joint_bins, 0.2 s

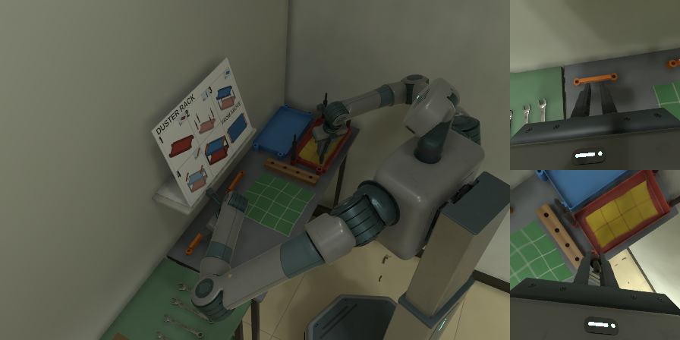R joints 68 42 -83 119 57 -93 97, 561 -204 134, 24 -10 -97, -36 -93 1, 19. L joints 36 58 -55 120 30 -83 76, 584 381 94, 48 19 -85, 35 -93 0, 20. Torso joints 784. Base. Camera -320 914 1474, 53 -45 -72, -66 -75 -1

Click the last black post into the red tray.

125 127 126 124 124 132 126 0 128 128 128 128 128 128 128 40 128 128 128 128
